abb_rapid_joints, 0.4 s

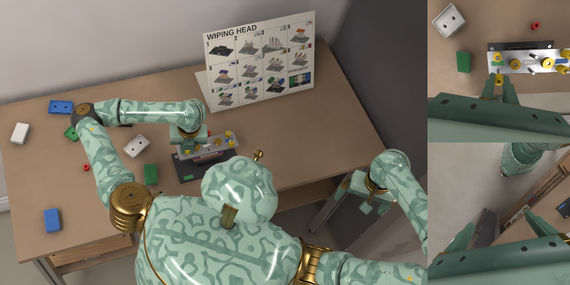R joints 20 134 7 131 164 -91 60, 300 -323 307, 0 0 -100, 0 100 0, 110. L joints 87 50 -77 128 128 -120 -42, 383 190 136, 1 -1 -100, 36 -93 1, 17. Torso joints 321. Base. Camera -357 4 1506, 50 7 -86, 30 -95 9
T_ROB_R: MoveAbsJ [19.9,134.3,6.7,131.3,163.6,-91.4,60.3], vmax, fine, tool0;
T_ROB_R: g_MoveTo 110.0;
T_ROB_L: MoveAbsJ [87.4,50.3,-77.3,127.7,128.2,-119.7,-41.9], vmax, fine, tool0;
T_ROB_L: g_MoveTo 17.4;
Set_torso [320.8];
Set_base [0.0,0.0,0.0];

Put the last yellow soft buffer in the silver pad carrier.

T_ROB_L: MoveAbsJ [87.6,50.2,-77.6,127.4,128.2,-119.9,-41.6], vmax, fine, tool0;
T_ROB_L: g_MoveTo 15.3;
Set_base [0.1,-0.1,0.0];
